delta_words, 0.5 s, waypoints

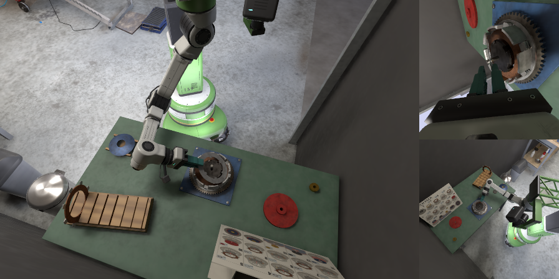R -37 848 389, 87 50 2, -50 87 -1, 16. Base. Camera 970, 1 86 51, 100 -1 0

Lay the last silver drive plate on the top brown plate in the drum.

R left 30 up 10 near 1 tipaway 0 close 1 B500500500
